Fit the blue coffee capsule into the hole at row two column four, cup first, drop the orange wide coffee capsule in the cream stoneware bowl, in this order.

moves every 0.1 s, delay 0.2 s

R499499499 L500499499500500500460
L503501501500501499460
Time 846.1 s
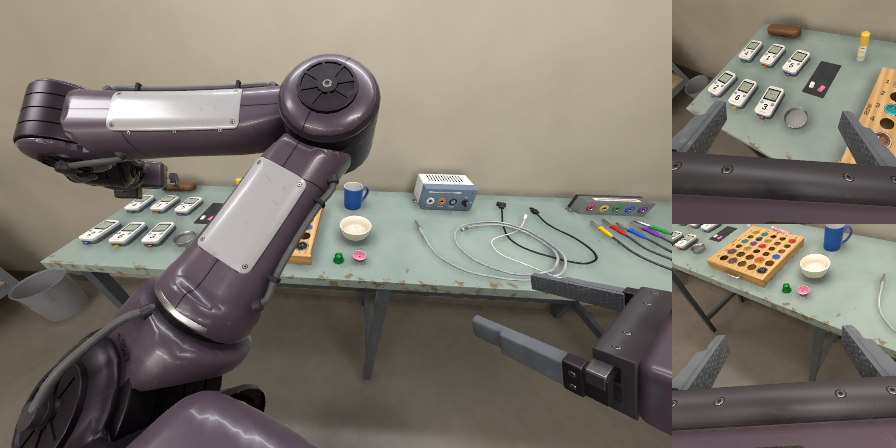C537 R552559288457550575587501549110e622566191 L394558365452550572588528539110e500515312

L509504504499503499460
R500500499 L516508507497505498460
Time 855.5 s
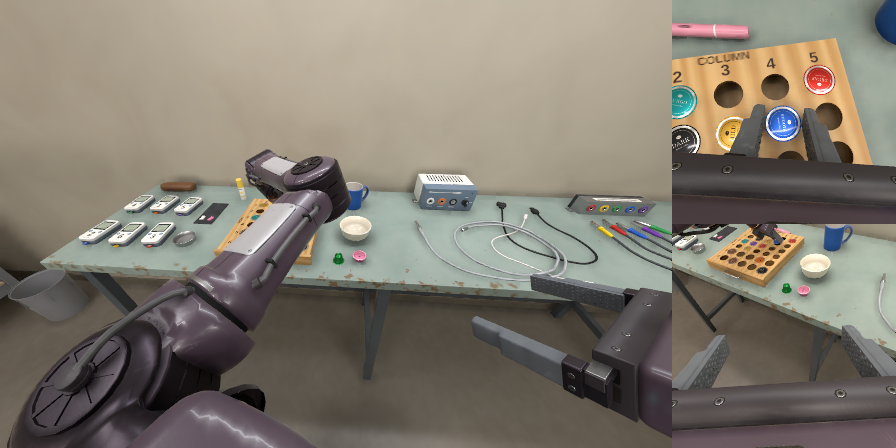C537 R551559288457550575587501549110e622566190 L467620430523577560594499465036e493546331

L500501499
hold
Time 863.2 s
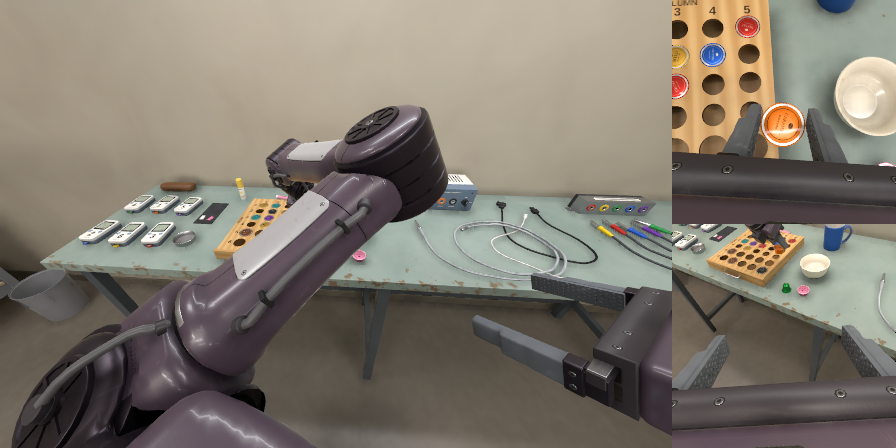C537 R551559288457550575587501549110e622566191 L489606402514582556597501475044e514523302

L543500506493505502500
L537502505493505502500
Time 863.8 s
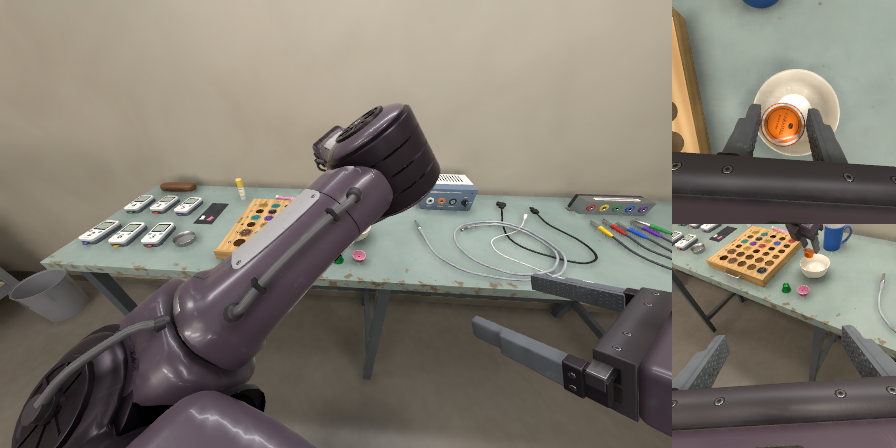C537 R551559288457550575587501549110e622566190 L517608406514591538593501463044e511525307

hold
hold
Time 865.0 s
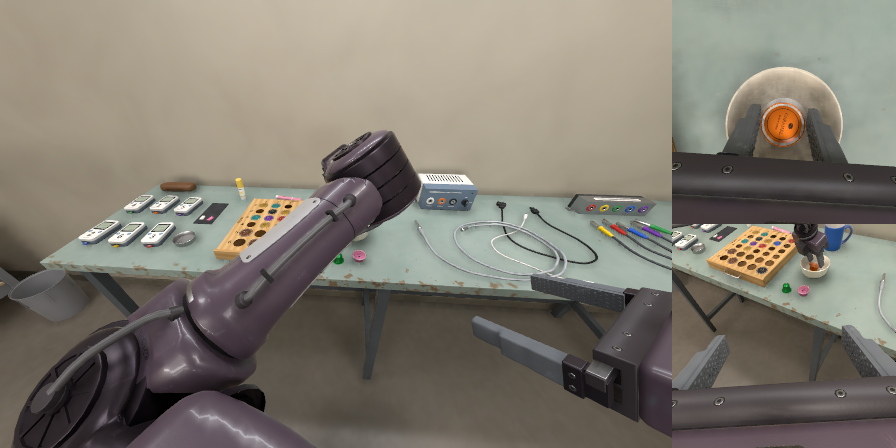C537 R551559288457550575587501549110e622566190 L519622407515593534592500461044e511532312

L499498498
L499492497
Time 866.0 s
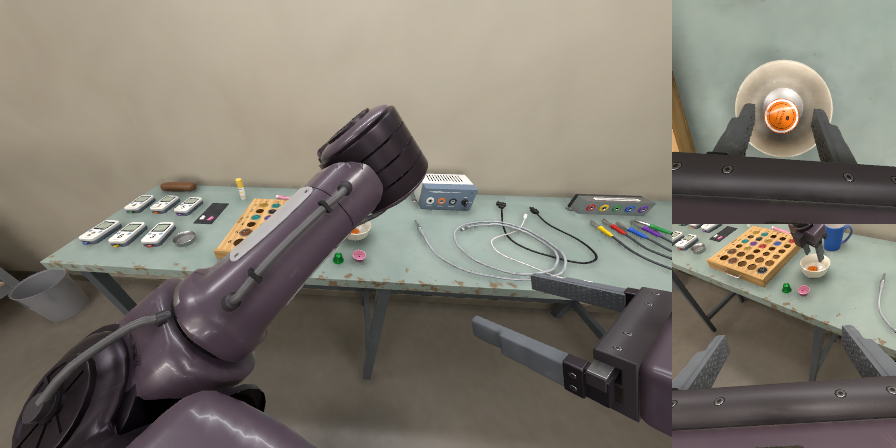C537 R551559288457550575587501549110e622566190 L518613404515593534592500461055e508522309

L498492495500500500540e487485500
L495479487500500500540e493482489
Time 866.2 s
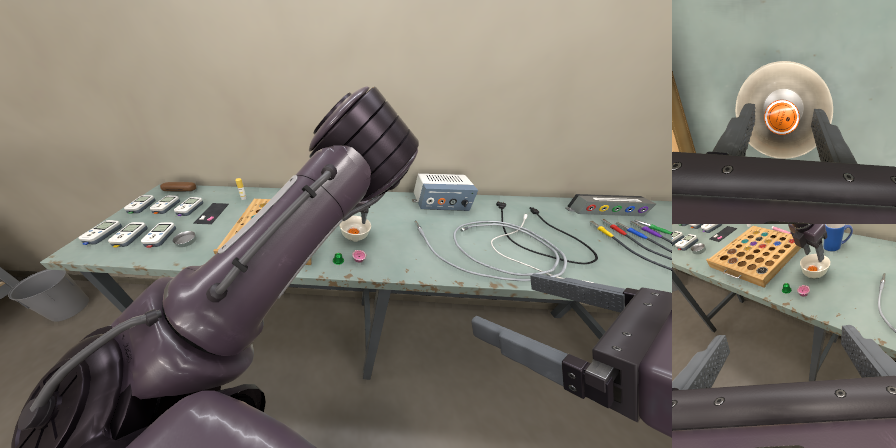C537 R551559288457550575587501549110e622566190 L518613404515593534592500461055e507520309

L492470480500500500540e498480480
L490469476500500500540e500480476
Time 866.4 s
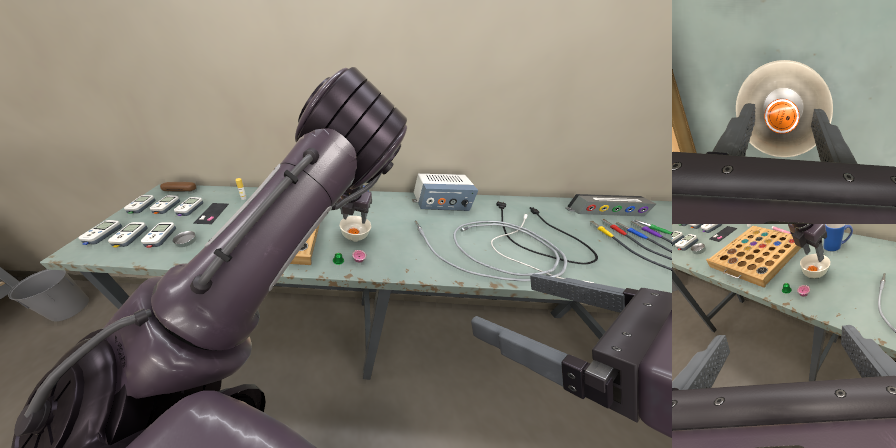C537 R551559288457550575587501549110e622566190 L517610402515593534592499461055e503514307

L489474475500500500537e500483477
L490479477e498485479
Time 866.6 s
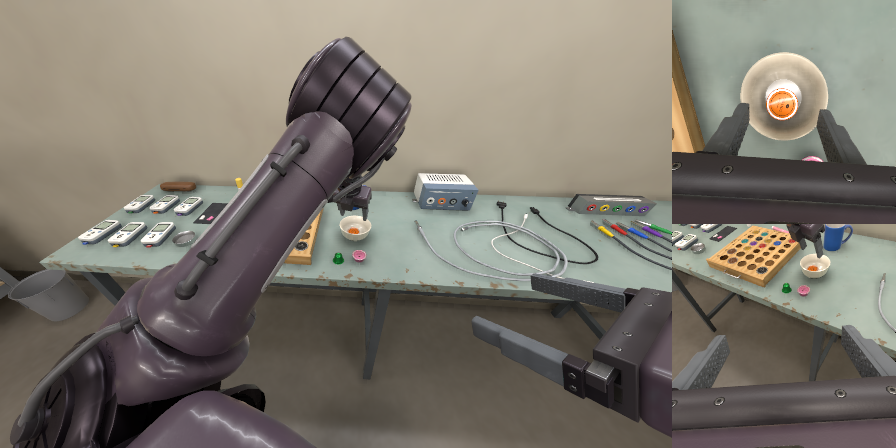C537 R551559288457550575587501549110e622566190 L515603398515593534592500461080e503509301

L491483482e493485484
L493487486e492487489
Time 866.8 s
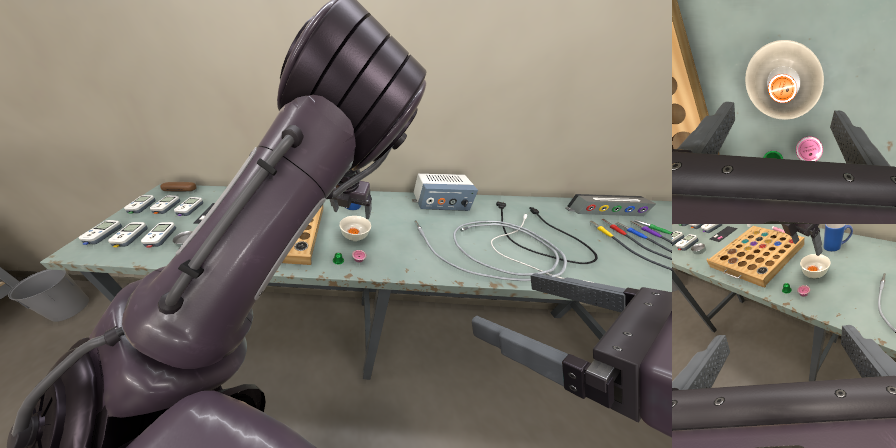C537 R551559288457550575587501549110e622566191 L513598393515593535592500461107e503505296

L495491490e495492493
hold
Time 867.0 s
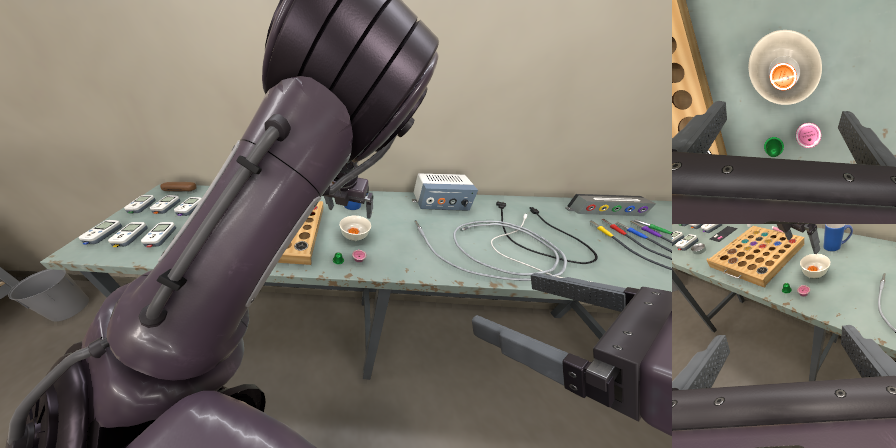C537 R551559288457550575587501549110e622566191 L512594389515593535592500461110e501501292

hold
hold
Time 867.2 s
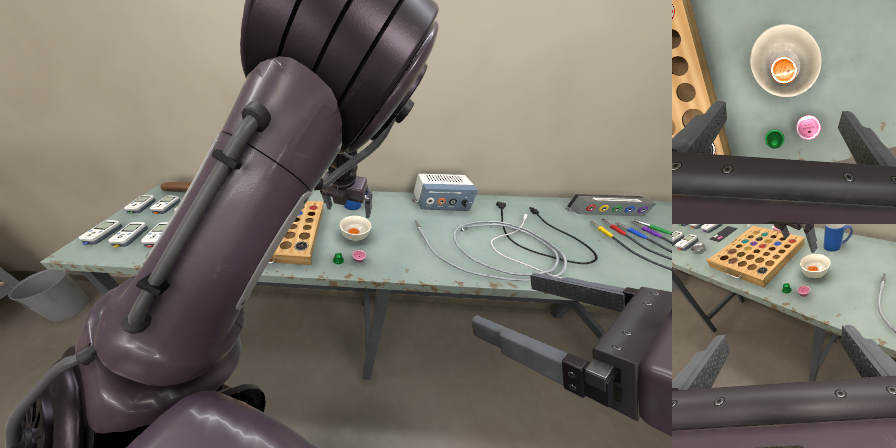C537 R551559288457550575587501549110e622566191 L511593387515593534592500461110e501501291

hold
hold
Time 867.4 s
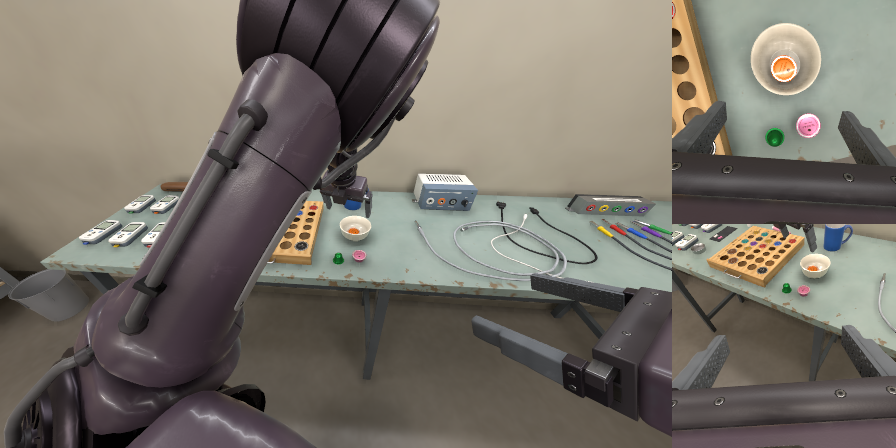C537 R551559288457550575587501549110e622566191 L511593387515593534592500461110e500501291

hold
hold
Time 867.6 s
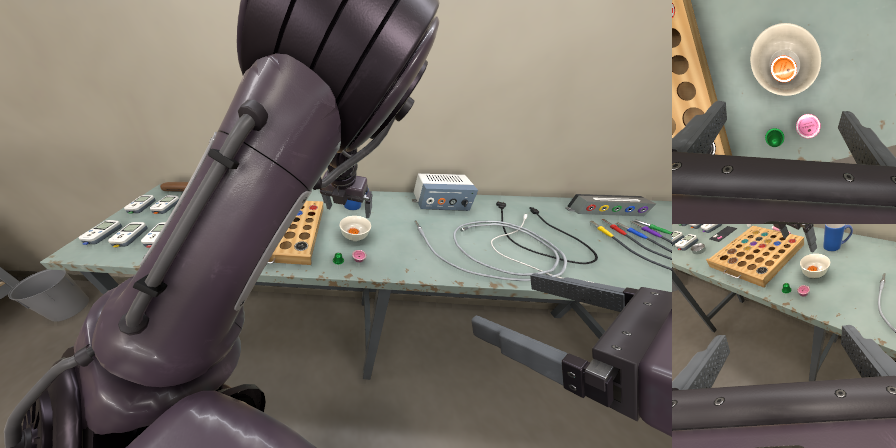C537 R551559288457550575587501549110e622566191 L511593387515593534592500461110e500501291

hold
hold
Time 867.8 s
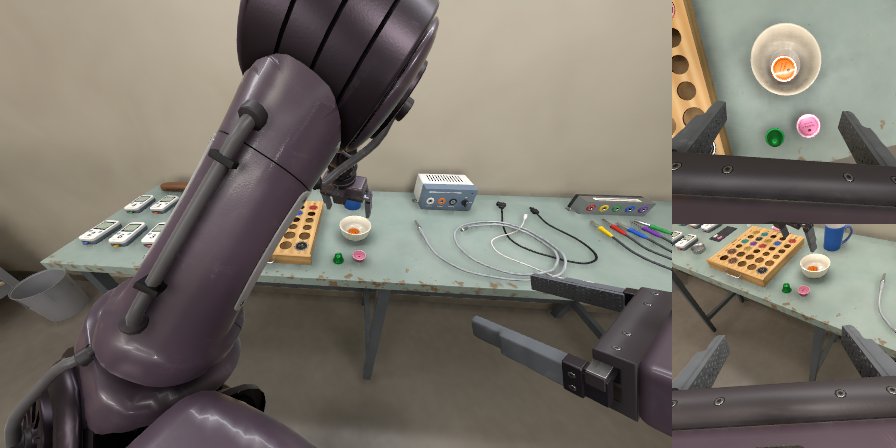C537 R551559288457550575587501549110e622566191 L511593387515593534592500461110e500501291

hold
hold
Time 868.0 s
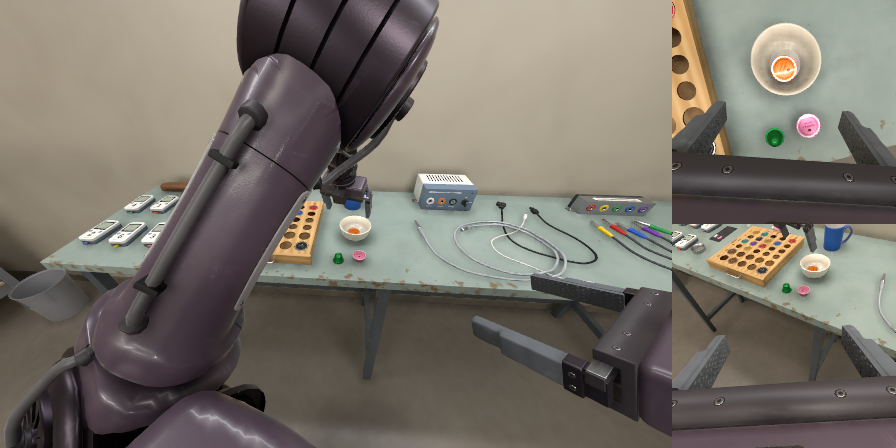C537 R551559288457550575587501549110e622566191 L511593387515593534592500461110e500501291

hold
hold
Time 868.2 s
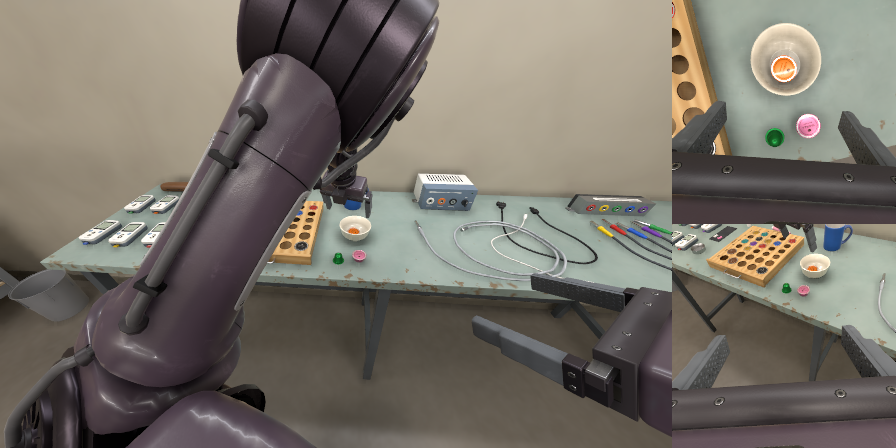C537 R551559288457550575587501549110e622566191 L511593387515593534592500461110e500501291

hold
hold
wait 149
done
